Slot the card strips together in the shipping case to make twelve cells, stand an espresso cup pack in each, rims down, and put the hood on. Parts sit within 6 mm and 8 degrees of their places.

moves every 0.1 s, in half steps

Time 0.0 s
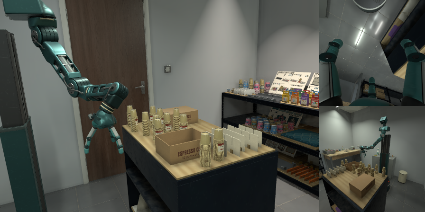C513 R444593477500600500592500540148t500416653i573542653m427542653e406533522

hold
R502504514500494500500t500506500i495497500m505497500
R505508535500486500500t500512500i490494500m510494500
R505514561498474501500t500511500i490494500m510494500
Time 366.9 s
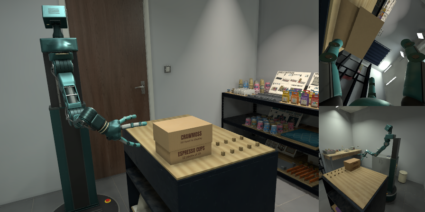C513 R475586511590512542511401505148t500415653i573542653m427542653e390576543

hold
hold
hold
hold
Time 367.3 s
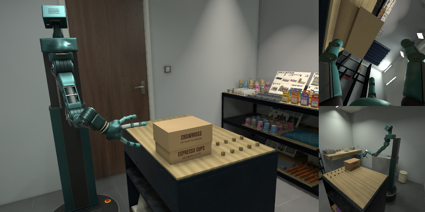C513 R475586511590512542511401505148t500415653i573542653m427542653e390576543

done
